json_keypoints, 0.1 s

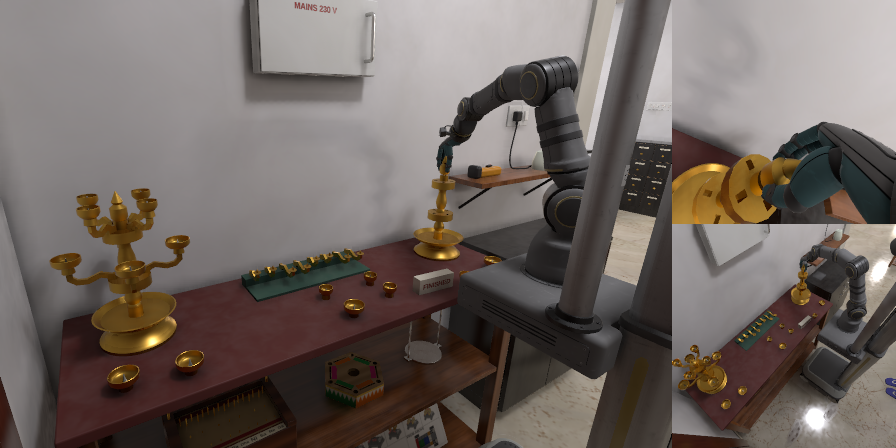R 529 -124 296, 0 0 -100, 92 -38 0, 24, tips 12 21 104, 20 57 106, 5 59 105. Base. Camera -350 845 523, 80 -51 -32, -53 -85 1
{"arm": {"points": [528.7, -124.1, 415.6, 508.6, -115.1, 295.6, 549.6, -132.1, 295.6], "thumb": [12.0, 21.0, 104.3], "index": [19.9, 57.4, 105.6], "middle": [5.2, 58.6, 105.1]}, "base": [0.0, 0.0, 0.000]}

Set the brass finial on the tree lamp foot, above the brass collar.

{"arm": {"points": [528.7, -123.9, 415.7, 521.6, -112.3, 295.5, 537.9, -137.0, 295.8], "thumb": [14.4, 39.6, 99.1], "index": [19.0, 47.4, 102.8], "middle": [4.5, 48.7, 102.1]}, "base": [-0.1, -0.1, 0.000]}
